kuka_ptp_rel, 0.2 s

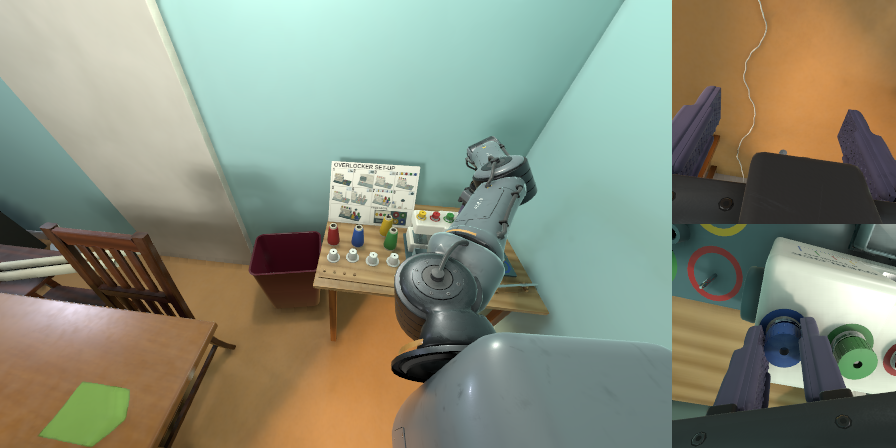R joints 79 132 -121 36 -71 36 67, -299 -778 201, 0 0 -100, 94 35 0, 26. L joints 15 -9 -29 82 -1 -99 32, 463 -6 10, 0 0 -100, 0 -100 0, 94. Torso joints 411. Base. Head -86 44. Camera 166 -82 799, 5 -72 -69, -100 -7 0

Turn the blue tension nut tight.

R: PTP_REL {A1 0.12, A2 0.19, A3 0.33, A4 0.19, A5 -0.09, A6 -0.44, A7 23.60}
R: GRIP(0.0)
